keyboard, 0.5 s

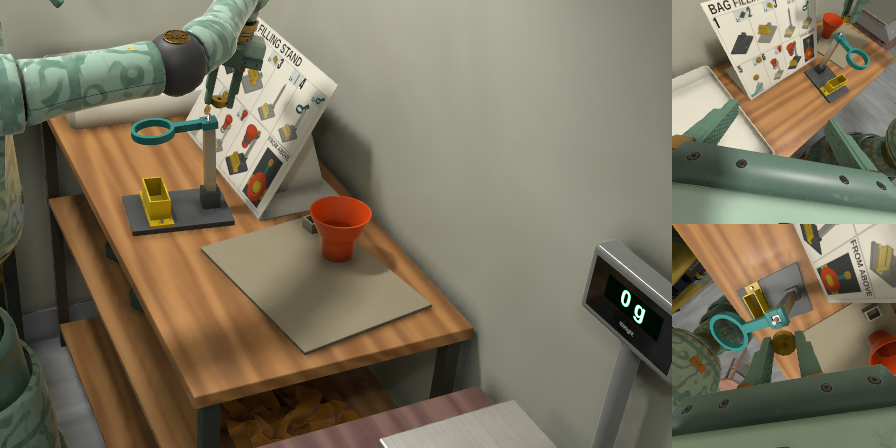R -148 764 1633, -19 98 -6, 97 20 15, 28. L -463 694 1937, 72 63 -27, -39 4 -92, 110. Camera 1003, 4 52 85, 100 -8 0

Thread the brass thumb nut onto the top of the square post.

R> a7 r6 w11 q2 x28
